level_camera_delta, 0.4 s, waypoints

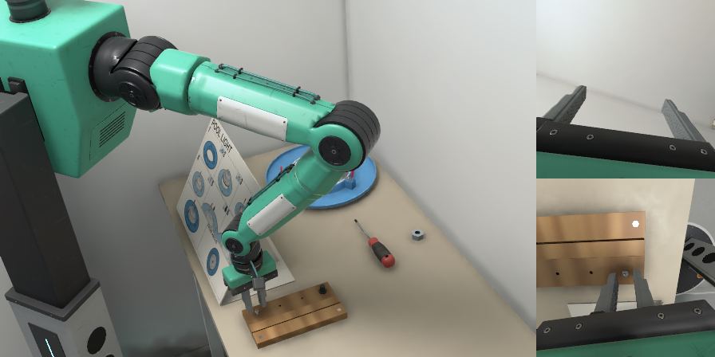R -150 1153 1144, 1 100 0, -89 1 -46, 22. L -298 796 1609, 95 -27 14, 27 96 2, 110. Base. Camera 1202, -6 58 81, 99 10 0

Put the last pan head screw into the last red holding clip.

R502514497499499501500 L500500500 B500500500
